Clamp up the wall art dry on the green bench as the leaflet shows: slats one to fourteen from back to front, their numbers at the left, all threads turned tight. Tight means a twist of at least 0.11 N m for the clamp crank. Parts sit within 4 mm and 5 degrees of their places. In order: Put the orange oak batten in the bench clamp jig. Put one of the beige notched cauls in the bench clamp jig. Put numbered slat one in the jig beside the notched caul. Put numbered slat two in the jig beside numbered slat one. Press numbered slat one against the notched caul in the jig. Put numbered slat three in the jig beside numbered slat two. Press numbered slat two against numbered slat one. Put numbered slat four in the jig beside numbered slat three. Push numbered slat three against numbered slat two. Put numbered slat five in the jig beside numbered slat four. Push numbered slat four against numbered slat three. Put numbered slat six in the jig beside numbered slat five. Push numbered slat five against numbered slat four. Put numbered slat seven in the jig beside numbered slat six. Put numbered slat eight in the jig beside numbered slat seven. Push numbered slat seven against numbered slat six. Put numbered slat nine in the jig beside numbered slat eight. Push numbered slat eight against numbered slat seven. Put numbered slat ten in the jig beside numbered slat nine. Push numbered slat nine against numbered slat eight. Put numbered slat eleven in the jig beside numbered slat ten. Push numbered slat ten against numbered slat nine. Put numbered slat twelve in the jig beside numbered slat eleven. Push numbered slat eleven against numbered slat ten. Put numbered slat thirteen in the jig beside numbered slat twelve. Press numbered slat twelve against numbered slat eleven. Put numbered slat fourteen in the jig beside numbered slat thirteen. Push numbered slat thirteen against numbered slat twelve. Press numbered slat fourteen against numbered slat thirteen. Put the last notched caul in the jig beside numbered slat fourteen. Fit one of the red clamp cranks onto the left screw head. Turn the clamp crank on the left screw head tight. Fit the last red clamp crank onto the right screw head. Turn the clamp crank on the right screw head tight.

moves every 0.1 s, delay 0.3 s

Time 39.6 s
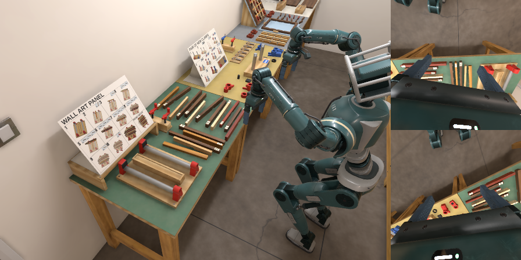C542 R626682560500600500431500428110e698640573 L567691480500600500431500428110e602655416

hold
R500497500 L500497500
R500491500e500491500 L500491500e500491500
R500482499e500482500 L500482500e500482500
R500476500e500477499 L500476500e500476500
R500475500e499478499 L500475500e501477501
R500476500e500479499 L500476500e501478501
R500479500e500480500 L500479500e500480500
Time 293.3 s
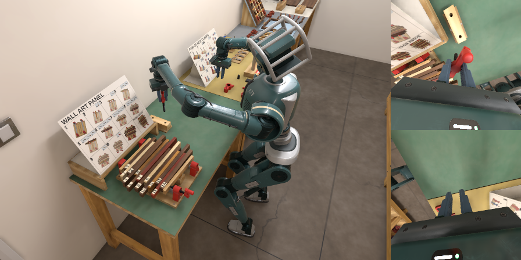C542 R539710596500600500411500545018e589678647 L463703521500600500590500544023e510661459

B457472578
B458473574
B460475570
B463477565
B468481556
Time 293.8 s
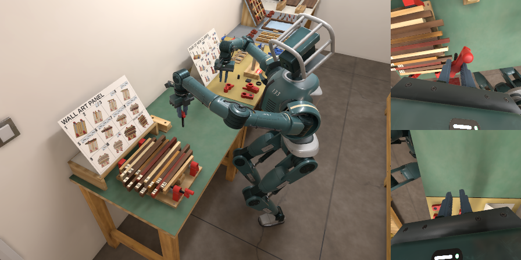C542 R544709585500600500402500518018e577678648 L492703491500600500574500567023e554661445

B473484546
B480488535
B487492523
B494497511
hold
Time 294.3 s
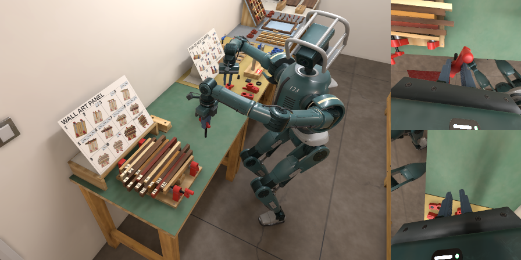C542 R549709578500600500400500497018e569678646 L517703476500600500558500581023e586661443

hold
hold
hold
hold
hold
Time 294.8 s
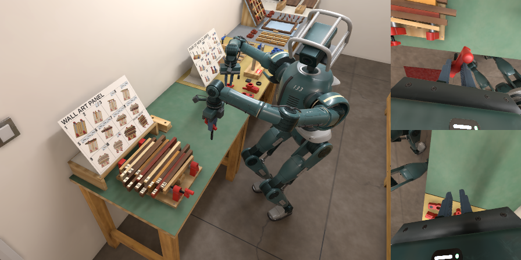C542 R549710577500600500400500494018e568678646 L521703474500600500556500583023e589661443

L500502498501499502500
L501506495503498505500
L502515488507495512500
L504524480511493519500
L507531475514491523500
L508533472517491524500
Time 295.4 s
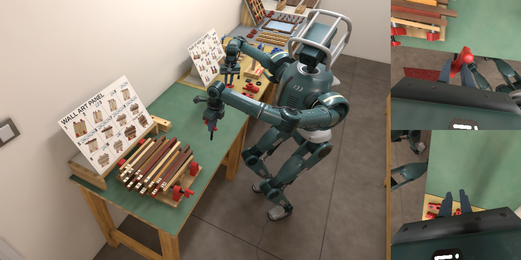C542 R549710577500600500400500494018e568678646 L521705472494600503554501584023e593663436

L509533471518491524500
L510533470519491525500
L510532471519492524500
L509529472519493523500
L507525475519494522500
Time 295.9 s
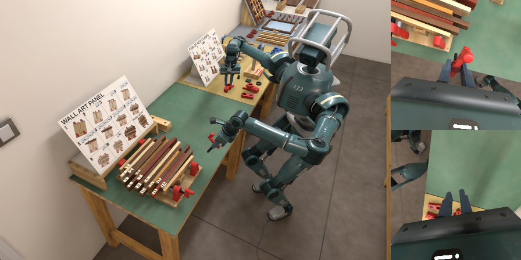C542 R549709577500600500400500494018e568678646 L525722459452584524539496592023e622681408

L505521480518495520500
L503517483515496517500
L501513486512497513500
L499510489510498511500
L499508492509498510500e512535508
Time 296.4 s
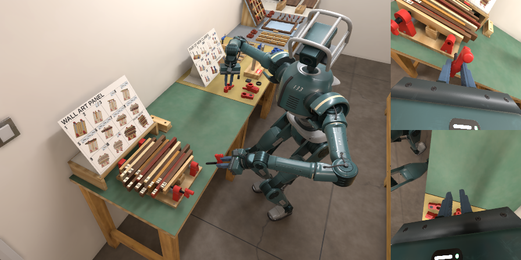C542 R549709577500600500400500494018e568678646 L529736446422548540534479592023e644696403

L499508492509498511500e512539512
L497507493512499513500e510551520
L496509492515499516500e508563531
L496507492513498514500
L498504495508498509500
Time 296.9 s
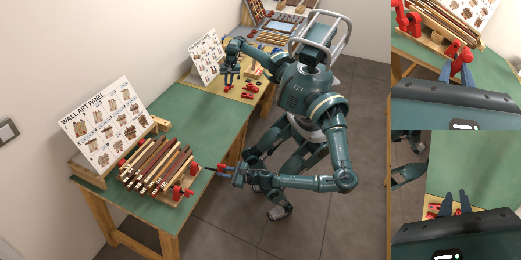C542 R549709577500600500400500494018e568678646 L529741441413522544536469588023e650717409

L498500498504499504500
hold
L500499500
hold
hold
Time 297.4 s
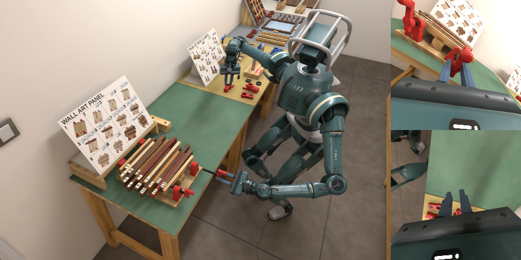C542 R549709577500600500400500494018e568678646 L528744439410500544540461583023e651732418

L498500502
L497500505500501500500
L495501508
L492501510
L489501510
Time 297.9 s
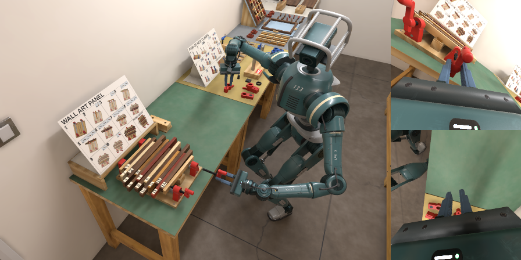C542 R549709577500600500400500494018e568678646 L527744439410500544540461583023e650732418

L487500508
L487499506
L490500505
L493499504
L492499505500500500500
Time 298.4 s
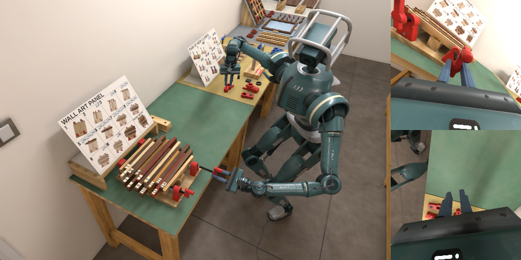C542 R549709577500600500400500494018e568678646 L522745444411500545541461582023e645733420

hold
hold
hold
L496499504
L499499502
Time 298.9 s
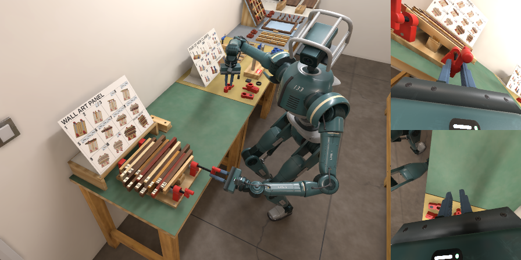C542 R550709577500600500400500494018e568678646 L521745444411500545541461582023e644733420

L505499499
L511499496
L513500493
L510500495
L505499498
hold
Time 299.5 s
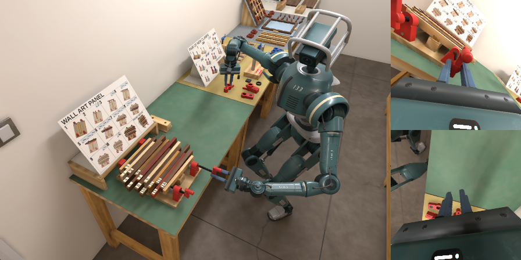C542 R549709577500600500400500494018e568678646 L524745443411500545541461582023e648733419

hold
hold
hold
L498501501
L494501501
L490500503500499501500
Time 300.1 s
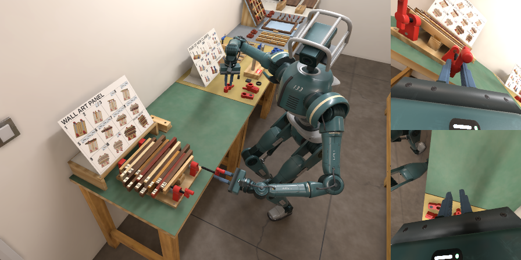C542 R549709577500600500400500494018e568678646 L526745442411500545541461582023e649733419

L487499504
L487500505
L489500505
L493500504
L495500503
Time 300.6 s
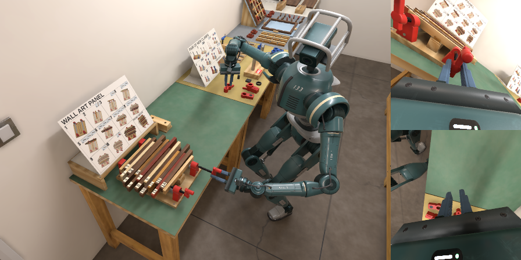C542 R549709577500600500400500494018e568678646 L521745443410500544541461583023e644734420

hold
L499500501
hold
hold
L496500502
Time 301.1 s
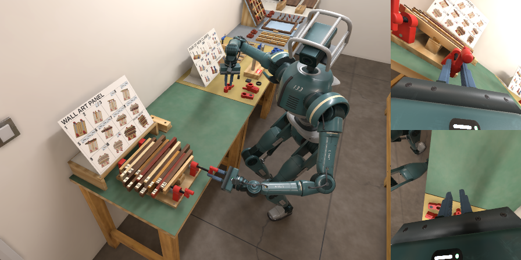C542 R549709577500600500400500494018e568678646 L518745445410499544541461583023e642735421

L492500504
L488500506
L487500507
L490500505
L494500503
L495502503
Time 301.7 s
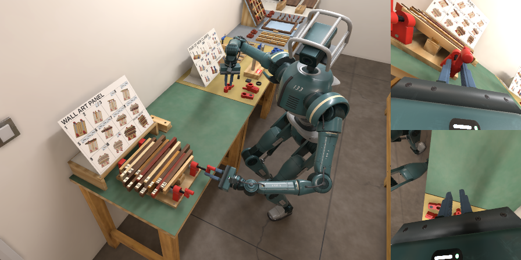C542 R549709577500600500400500494018e568678646 L514745447410499544541461582023e637735423

hold
hold
L497501502487499505500
L498501501474499512500
L498501501466499516500
L498501501465499516500
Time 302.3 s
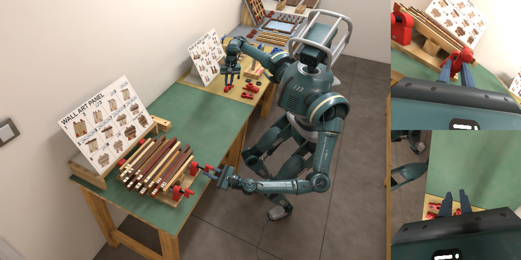C542 R550709577500600500400500494018e568678646 L513745447410499544542468585023e637735423

L501501500471499514500
L503501499479499510500
L503501499488499505500
hold
hold
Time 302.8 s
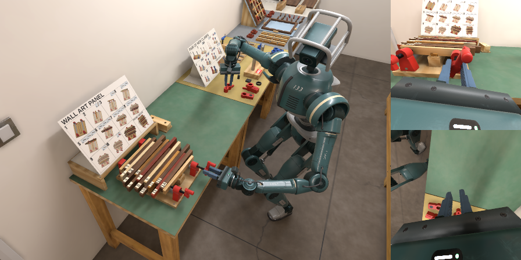C542 R549710577500600500400500494018e568678646 L513745447411500545543526586023e637739426

L503501498500499500500
hold
hold
L504501498500499500510
L504501498500499500507
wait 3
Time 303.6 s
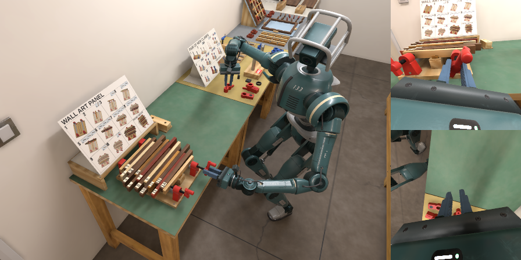C542 R549710577500600500400500494018e568678646 L514745447411500545543530585028e638739426

hold
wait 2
L503501498
L506501496
L511501494
L513500494
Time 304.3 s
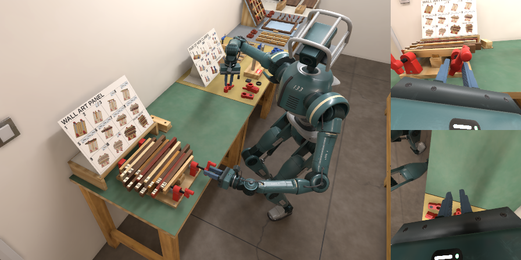C542 R549709577500600500400500494018e568678646 L515745446410500544542530586030e639739426

L510500495
hold
hold
L500500500500500500470
L500500500
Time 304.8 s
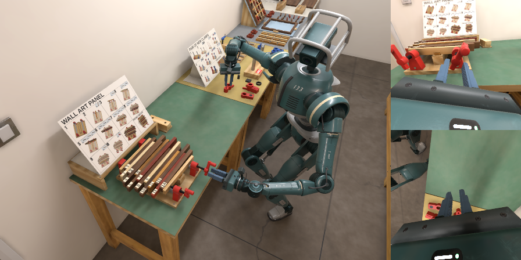C542 R550709577500600500400500494018e568678646 L519745444410500544542530586030e643739425

hold
hold
hold
hold
L499499500
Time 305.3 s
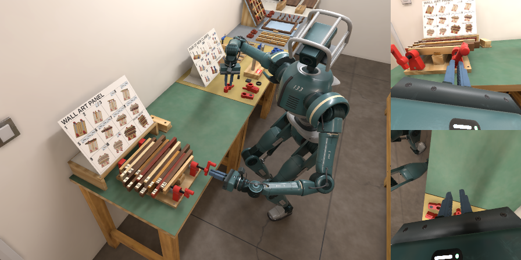C542 R549709577500600500400500494018e568678646 L519745444410500544542530586000e643739425

L498491497
L497481493
L497474491
L497474494
L501480502
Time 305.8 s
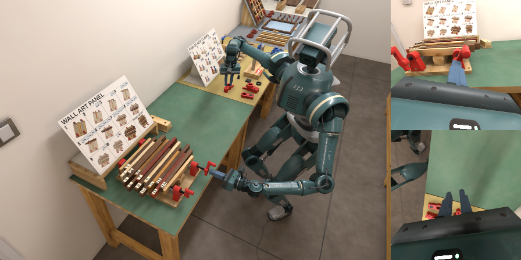C542 R549709577500600500400500494018e568678646 L519741442410500544542530586000e643737423

L505489511
L511498522
L514508530
L514523530
L511537525e510523520
